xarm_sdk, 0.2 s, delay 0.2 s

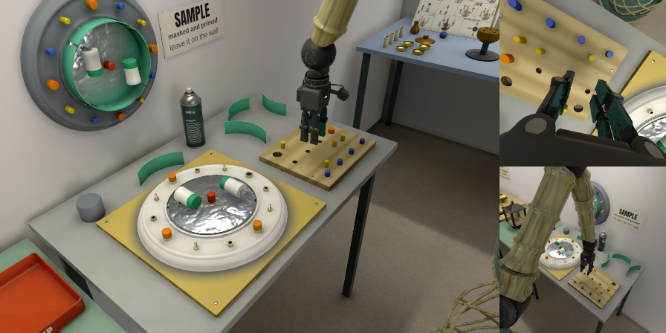R 505 -480 97, -1 1 -100, 43 90 1, 39. Base. Camera 577 494 691, 9 -80 -59, -100 -9 -3
arm.set_servo_cartesian([505.1, -480.1, 97.5, 179.6, -0.7, 154.4])
arm.set_gripper_position(299)
base.move(0.0, 0.0, 0.0)

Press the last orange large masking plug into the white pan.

arm.set_servo_cartesian([467.0, -573.4, 92.5, 180.1, -0.6, 154.3])
base.move(0.1, 0.0, 0.0)
